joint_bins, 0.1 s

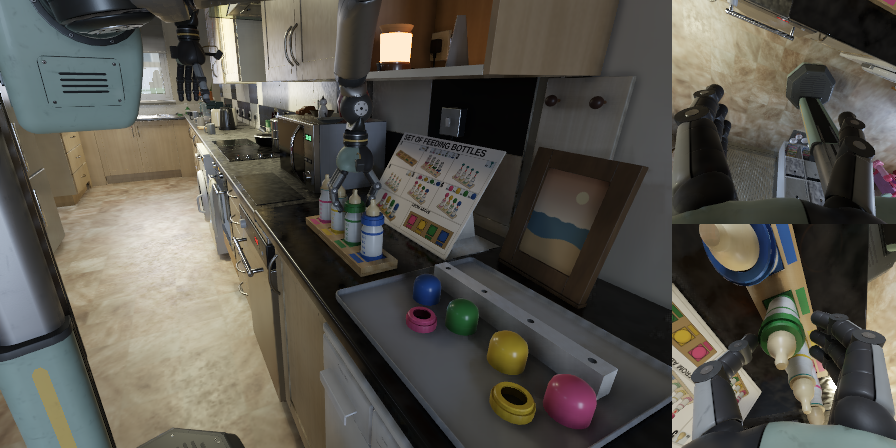R joints 102 23 -127 90 -58 11 7, 563 -157 1048, 0 1 -100, -86 51 1, 60, tips 0 -40 145, 23 38 147, 0 38 147, -23 38 147. L joints 158 61 -135 136 -83 32 -116, 364 320 1300, 0 1 -100, 0 -100 -1, 126, tips 0 76 145, 23 -74 147, 0 -74 147, -23 -74 147. Torso joints 934. Base. Camera -18 -794 1331, 59 72 -37, 77 -63 0

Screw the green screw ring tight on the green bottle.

130 127 125 128 129 130 88 121 128 128 128 128 128 128 128 128 128 128 128 128 129 128 128 128 127 129 127 255 128 128 128 128 128 128 128 128 128 128 128 128 127 128 128 128
